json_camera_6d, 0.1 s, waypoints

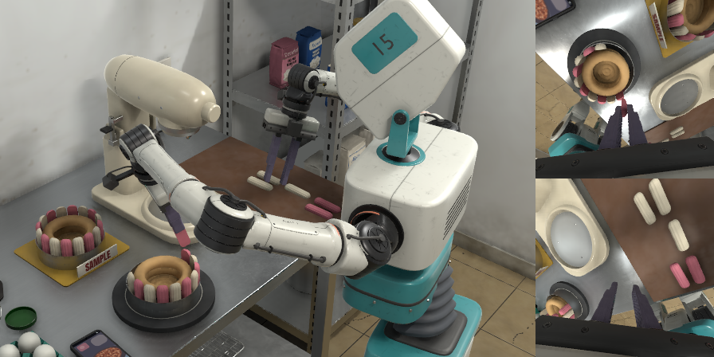R 20 -1 2001, -26 93 26, 94 18 29, 32. L -200 98 1748, 20 64 74, -49 -59 64, 12. Camera 1204, 3 -84 -54
{"right": {"position": [0.020, -0.001, 2.001], "rotation": [-0.227, -0.323, 0.919, 0.939, 0.177, 0.295], "gripper": 0.032}, "left": {"position": [-0.200, 0.098, 1.748], "rotation": [-0.852, 0.486, -0.197, -0.486, -0.591, 0.644], "gripper": 0.012}}

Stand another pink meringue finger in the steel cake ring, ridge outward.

{"right": {"position": [0.030, -0.012, 2.029], "rotation": [-0.337, -0.385, 0.859, 0.918, 0.068, 0.391], "gripper": 0.032}, "left": {"position": [-0.217, 0.100, 1.745], "rotation": [-0.764, 0.541, -0.350, -0.626, -0.492, 0.605], "gripper": 0.012}}
